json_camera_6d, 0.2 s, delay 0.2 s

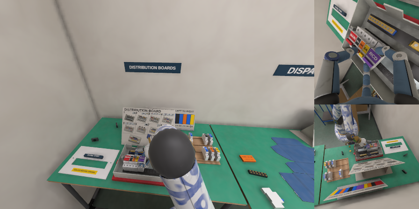R -104 333 650, -66 61 44, 74 61 27, 48, tips 0 -32 147, 28 16 147, -28 16 147. Base. Camera 720, 0 -86 -51
{"arm": {"position": [-0.104, 0.333, 0.650], "rotation": [0.108, -0.509, 0.854, 0.744, 0.611, 0.270], "gripper": 0.048, "thumb": [0.000, -0.032, 0.147], "index": [0.028, 0.016, 0.147], "middle": [-0.028, 0.016, 0.147]}, "base": [0.000, 0.000, 0.000]}

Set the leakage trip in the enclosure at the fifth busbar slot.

{"arm": {"position": [-0.103, 0.330, 0.649], "rotation": [0.108, -0.510, 0.854, 0.744, 0.611, 0.271], "gripper": 0.061, "thumb": [0.000, -0.045, 0.147], "index": [0.028, 0.024, 0.143], "middle": [-0.027, 0.024, 0.143]}, "base": [0.000, 0.000, 0.000]}
